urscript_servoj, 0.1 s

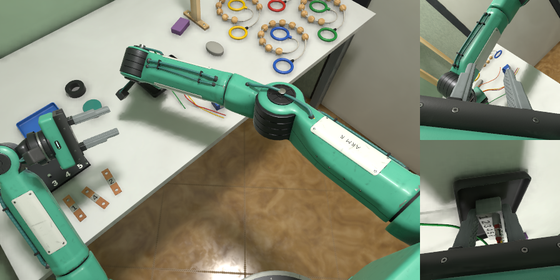R joints 84 -3 -88 29 53 -76 104, 883 -106 33, 42 -34 -84, 87 42 26, 34. L joints 48 8 -2 82 97 -97 74, 662 99 229, -9 -99 -8, -56 12 -82, 42. Torso joints 463. Camera 228 124 781, 42 -28 -86, -57 -82 -1
servoj([1.4639, -0.0454, -1.5308, 0.5026, 0.9305, -1.3250, 1.8232]) # right
rq_move(176) # right
servoj([0.8339, 0.1367, -0.0267, 1.4239, 1.7004, -1.6861, 1.2859]) # left
rq_move(158) # left
set_torso([0.463])

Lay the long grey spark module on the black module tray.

servoj([1.4607, -0.0456, -1.5237, 0.4943, 0.9386, -1.3189, 1.8163]) # right
rq_move(255) # right
servoj([0.8347, 0.1365, -0.0270, 1.4211, 1.7002, -1.6862, 1.2850]) # left
